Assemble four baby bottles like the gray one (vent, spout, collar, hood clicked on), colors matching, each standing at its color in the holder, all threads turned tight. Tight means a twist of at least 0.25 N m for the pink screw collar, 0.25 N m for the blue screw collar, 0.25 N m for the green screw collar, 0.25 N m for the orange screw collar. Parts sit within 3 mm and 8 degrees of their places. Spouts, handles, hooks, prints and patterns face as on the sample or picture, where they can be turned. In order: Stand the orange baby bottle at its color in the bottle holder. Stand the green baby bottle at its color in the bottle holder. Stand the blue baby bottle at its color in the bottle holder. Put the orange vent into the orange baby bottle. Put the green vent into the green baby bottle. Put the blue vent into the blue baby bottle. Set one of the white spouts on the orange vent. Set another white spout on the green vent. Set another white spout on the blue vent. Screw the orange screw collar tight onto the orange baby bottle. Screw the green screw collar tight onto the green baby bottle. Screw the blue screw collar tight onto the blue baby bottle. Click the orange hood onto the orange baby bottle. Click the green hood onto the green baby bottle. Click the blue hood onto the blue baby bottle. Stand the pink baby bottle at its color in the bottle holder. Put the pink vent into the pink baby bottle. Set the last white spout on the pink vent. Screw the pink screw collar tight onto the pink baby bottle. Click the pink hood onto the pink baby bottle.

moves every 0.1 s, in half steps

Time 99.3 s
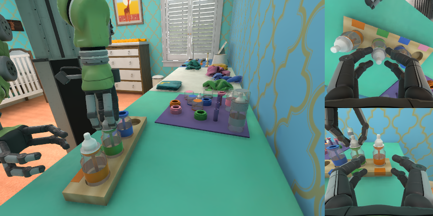C524 R429557324598514484484500401061t518462647i518538647m482538647r482462647e340519401 L458548342499600499487500599028t518522647i518478646m482478646r482522647e436490417

L499474503
L503448505500498500500
L509430513500490500500
L517432522500482500500
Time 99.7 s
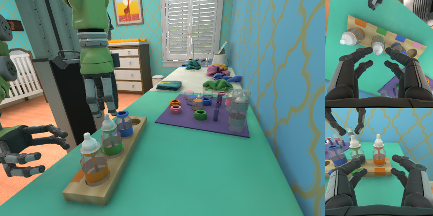C524 R429557324598514484484500401061t518462647i518538647m482538647r482462647e340519401 L460538344499600499482501598028t518522647i518478646m482478646r482522647e437487417

L528456536500472500500e506488517
Re500502500 L536486548503464501500e506510524
Re502498499 L539502553503462501500e507522529
L541506552500460500500e505518530
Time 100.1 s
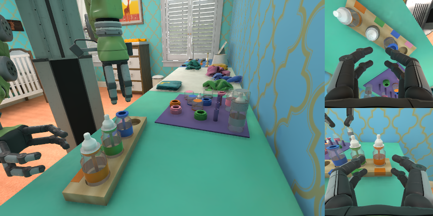C524 R429557324598514484484500401061t518462647i518538647m482538647r482462647e340519401 L467535353499600499458500591028t518522647i518478646m482478646r482522647e438487422

Re501498497 L541510552500460500500e504522528
L538510552502460499500e503516527
L538512552502460499500e503510527
L539512553502460499500e501506528
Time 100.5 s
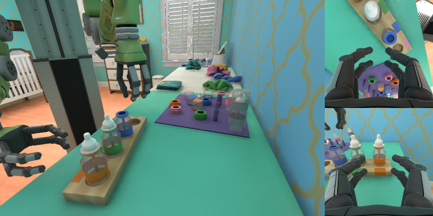C524 R429557325598514484484500401061t518462647i518538647m482538647r482462647e340519401 L476537364499600499433500575028t518522647i518478646m482478646r482522647e438490429

L541512552500460500500e502510525
Re500500500 L541510552500460500500e502516522
Re500498500 L538510552502460499500e501516521
L538510552502462499500
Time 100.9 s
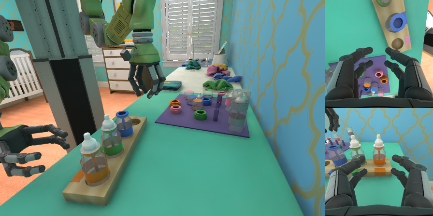C524 R429557325598514484484500401061t518462647i518538647m482538647r482462647e340519400 L484540375500600500415500552028t518522647i518478646m482478646r482522647e438493434

L540512550502462499500
L540512550500460500500
L541510552499460498500
L539510553501460497500
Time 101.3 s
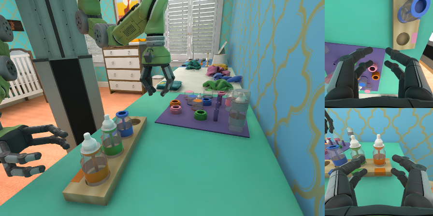C524 R429557324598514484484500401061t518462647i518538647m482538647r482462647e340519400 L493542385500600499403500526028t518522647i518478646m482478646r482522647e439494438

L540510550502460499500
L540512550502460499500
L540512550500460500500
L538512552500462500500
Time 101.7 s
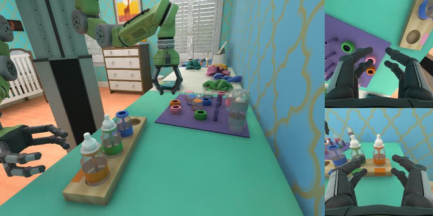C524 R429557324598514484484500401061t518462647i518538647m482538647r482462647e340519400 L501545394500600500400500500028t518522647i518478646m482478646r482522647e440494440

L538510552501462497500
L538510552501460497500
L538510552500460500500
L539510553500460500500
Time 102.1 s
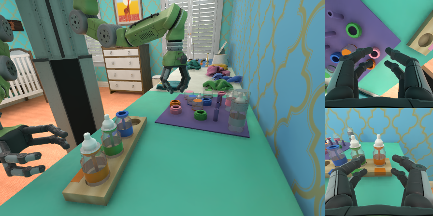C524 R429557325598514484484500401061t518462647i518538647m482538647r482462647e340519400 L510547406500600499405499469028t518522647i518478646m482478646r482522647e442494442

Re500498500 L538510552502460499500e515508505
L538510552502460499500
L538510552501462497500
L538510552501462497500
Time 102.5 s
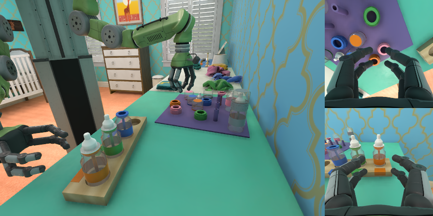C524 R429557325598514484484500401061t518462647i518538647m482538647r482462647e340519400 L519550417500600500418500443028t518522647i518478646m482478646r482522647e446495443

L538510552502460499500
L538510552500460500500
L538510552500460500500
L538510552501460497500
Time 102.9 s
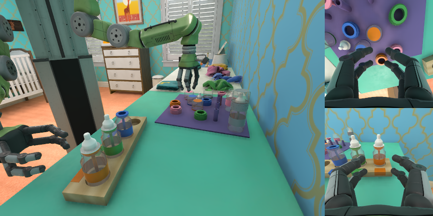C524 R429557325598514484484500401061t518462647i518538647m482538647r482462647e340519400 L526552426500600500435500424028t518522647i518478646m482478646r482522647e451494445

L538510552502460499500
L537510550500462500500
L538510552501462497500
L538510552501460497500
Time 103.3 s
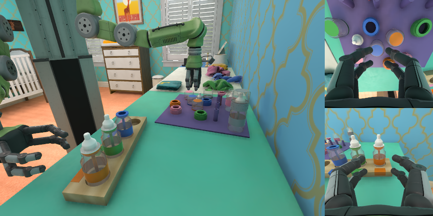C524 R429557325598514484484500401061t518462647i518538647m482538647r482462647e340519400 L536555438500600500463500407028t518522647i518478646m482478646r482522647e458493447

L538510552502460499500
L538510552500460500500
L537512550499462498500
L534514545501466497500
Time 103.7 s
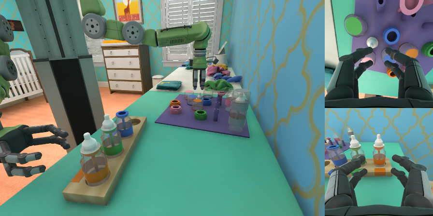C524 R429557325598514484484500401061t518462647i518538647m482538647r482462647e340519400 L544558449499600500490500400028t518522647i518478646m482478646r482522647e466492450

L526520536502474499500
L515522524502482499500
L508514512501490497500
hold
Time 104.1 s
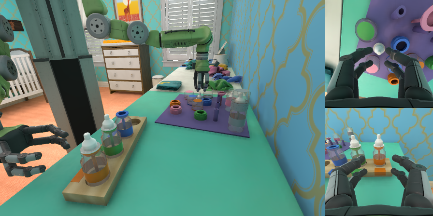C524 R429557325598514484484500401061t518462647i518538647m482538647r482462647e340519400 L548562453500600500502500400028t518522647i518478646m482478646r482522647e471492451

L497496499
hold
hold
L498498501
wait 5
L496498500
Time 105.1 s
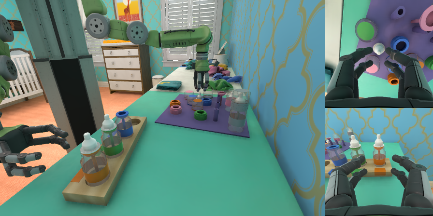C524 R429557325598514484484500401061t518462647i518538647m482538647r482462647e340519400 L547562453500600500502500400028t518522647i518478646m482478646r482522647e470492451

hold
L497498499
hold
hold
Re503486493 L496516500e504494500
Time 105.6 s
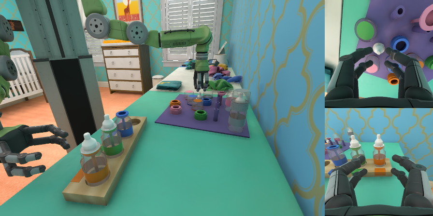C524 R429557325598514484484500401061t518462647i518538647m482538647r482462647e340519400 L547562453500600500502500400028t518522647i518478646m482478646r482522647e470492451

L496534500498500501500e507500500
Re501494497 L498544501e509510499
L498546501t500497500i500502500m500502500r500497500
L498536501t500495500i500505500m500504500r500495500
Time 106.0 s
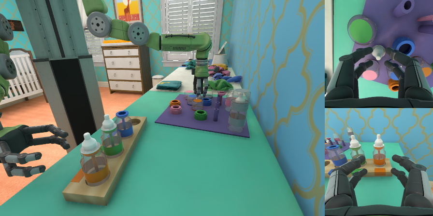C524 R429557324598514484484500401061t518462647i518538647m482538647r482462647e340517400 L547570452499600500502500400027t518522647i518478646m482478646r482522647e471493451

L496526500t500495500
L496512500t500495500i500505500m500504500r500495500
L498502501t500495500i500505500m500504500r500495500
Lt500495500i500505500m500504500r500495500
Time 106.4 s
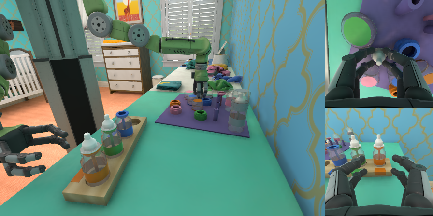C524 R429557325598514484484500401061t518462647i518538647m482538647r482462647e340517400 L547574452500600500502500400016t518515647i518484647m482483646r482516647e472494451

Lt500495500i500499500m500504500r500499500
Lt500499500i500500499m500504501
Li500500499m500504500r500500499
Lm500505500
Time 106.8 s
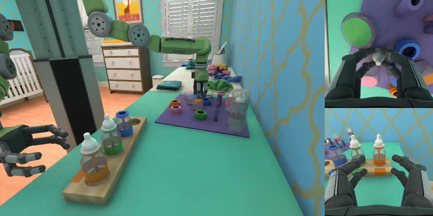C524 R429557325598514484484500401061t518462647i518538647m482538647r482462647e340517400 L547574452500600500502500400013t518512647i518484646m482487647r482516647e472494451

Lt500497499i500502499m500502499r500497499
Lt500495499i500504499m500503499r500495499
hold
Lt500497499m500503499
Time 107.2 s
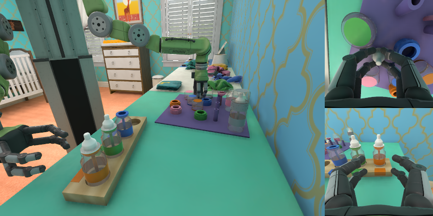C524 R429557325598514484484500401061t518462647i518538647m482538647r482462647e340517400 L547574452500600500502500400007t519510646i518486645m482489646r482512646e472494451

Li500502500r500498500
hold
hold
L498476501
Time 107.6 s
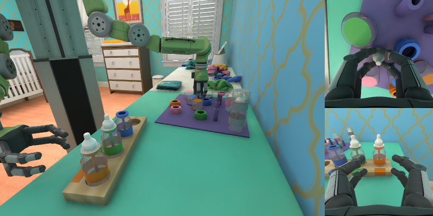C524 R429557325598514484484500401061t518462647i518538647m482538647r482462647e340517400 L547574452500600500502500400006t519509646i518488646m482489646r482511646e472494451

L497452499500502500500
L490434492500504500500
L477430479500508500500
L456442454500518500500
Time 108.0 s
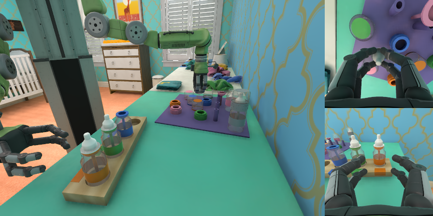C524 R429557325598514484484500401061t518462647i518538647m482538647r482462647e340517400 L545563450500600500499500400006t519509646i518488646m482489646r482511646e468491451

L438460433501526502500
L428474418499532503500
Re500498500 L428480415498532501500e441508479
L429484413498532501500
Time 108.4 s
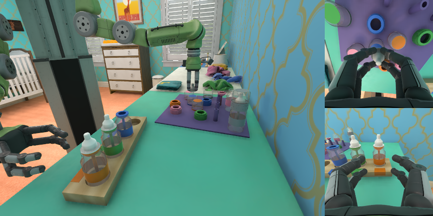C524 R429557324598514484484500401061t518462647i518538647m482538647r482462647e340517400 L532556435500600500478500402006t519509646i518488646m482489646r482511646e455491446

L429484413499534503500
L428484411499534503500
Re500498500 L430484410498534501500m500503499r500498499e461510487
L430484410498534501500e466510488
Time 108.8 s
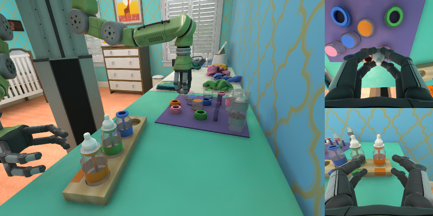C524 R429557325598514484484500401061t518462647i518538647m482538647r482462647e340517400 L518553416500600500456501410006t519509646i518488646m482489646r482511646e445492443

Re501496497 L430484410498532501500e474512489
Re501496497 L429484413499532503500e478510488
L426486415499534503500e481504489
L422484417498534501500e479498490
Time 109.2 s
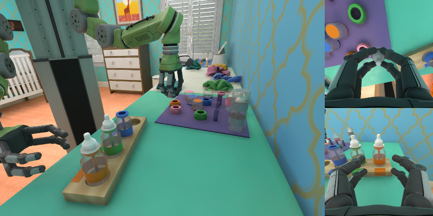C524 R429557325598514484484500401061t518462647i518538647m482538647r482462647e340516399 L503550398500600501436501423006t519509646i518488646m482489646r482510645e440494441

L418484422498532501500e480502491
Re500502500 L413484428498534501500e481508493
L406484432499534503500e481502493
L404484436499534503500e483496492
